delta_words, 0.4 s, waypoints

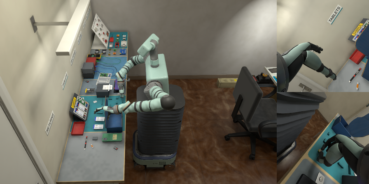R -148 1441 1557, 0 100 0, 3 0 -100, 1, tips 15 28 90, 16 46 91, 5 36 60. L -253 1175 1083, -56 83 -6, 82 55 -16, 81, tips 13 10 103, 18 -89 104, 3 -89 105. Base. Camera 1450, 0 66 75, 100 0 0

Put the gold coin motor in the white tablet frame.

R up 14 tipaway 0 close 1t501504498i501496498m500500495 L right 0 tipaway 0 B500499500
